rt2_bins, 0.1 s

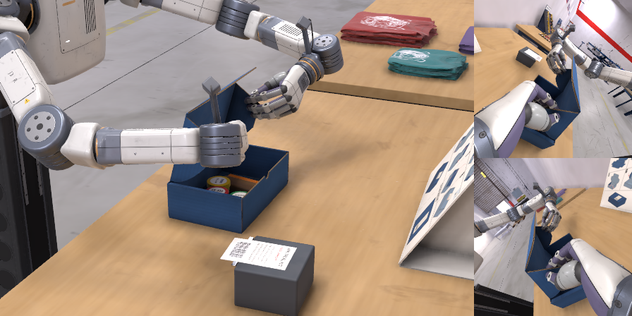R 526 -183 991, -82 43 -37, 50 86 -10, 0, tips 14 35 124, 20 48 124, 3 52 126, -14 58 124, -27 50 109. L 531 40 990, -83 -42 -37, -49 87 11, 0, tips 14 -37 124, 20 -49 125, 4 -54 126, -13 -60 124, -27 -49 109. Base. Camera 1136 -1451 1571, -36 84 -41, 92 39 0

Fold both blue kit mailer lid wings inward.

0 128 128 128 128 128 128 255 128 128 128 128 129 129 128 128 128 128 128 128 128 128 128 128 128 128 128 128 128 255 128 128 128 128 128 128 128 128 128 128 128 128 128 128 128 128 128 128
